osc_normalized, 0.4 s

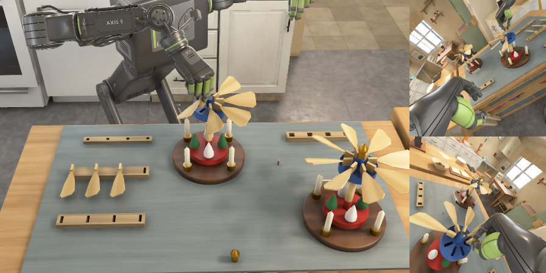R 498 -150 249, 6 3 -100, 97 24 7, 0, tips 16 38 124, 18 54 125, 6 45 62, -10 43 55, -22 42 50. L 360 269 310, 0 0 -100, -87 49 0, 32, tips 15 -23 124, 24 -71 125, 6 -70 126, -10 -40 66, -21 -39 60. Base. Camera 1348 -704 1008, -63 42 -66, 55 83 0

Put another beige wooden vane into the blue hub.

[0.011, -0.002, -0.018, -0.042, 0.032, -0.190, 1.00, 0.000, 0.000, 0.000, 0.000, 0.000, 0.000, 0.000, 0.000, 0.000, 0.000, 0.000, 0.000, 0.000, 0.000, 0.000, 0.000, 0.000, 0.000, 0.000, 0.000, 0.000, 0.32, 0.000, 0.000, 0.000, 0.000, 0.000, 0.000, 0.000, 0.000, 0.000, 0.000, 0.000, 0.000, 0.000, 0.000, 0.000, 0.000, 0.000, 0.000]
